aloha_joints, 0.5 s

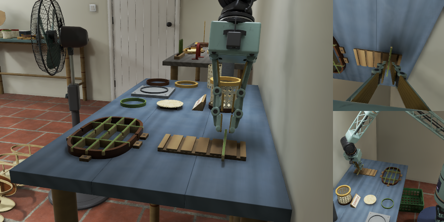R joints -11 51 93 -34 48 -52, 855 21 65, -2 -42 -91, 100 -2 -1, 18. Torso joints 146. Camera 856 -691 310, -19 93 -30, 98 21 2
[-0.195, 0.895, 1.620, -0.591, 0.829, -0.910, 0.10, 0.146]

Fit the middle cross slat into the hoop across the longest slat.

[-0.196, 0.901, 1.628, -0.609, 0.810, -0.891, 0.10, 0.146]
